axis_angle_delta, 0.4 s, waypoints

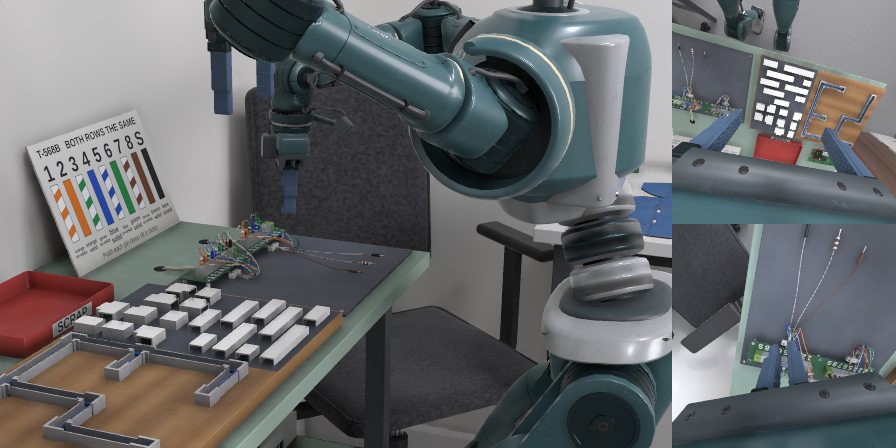R 454 -173 878, 3 4 -100, -48 88 2, 11. L 354 200 1126, 0 0 -100, 0 100 0, 110. Base. Camera -212 1418 1376, 33 -90 -29, -94 -35 1

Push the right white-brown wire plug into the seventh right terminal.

right position: -2.6 0.9 0.2; rotation: -0.38 0.78 -0.49 17.8
left position: 0.0 0.0 0.0
base: 0.0 0.0 0.0
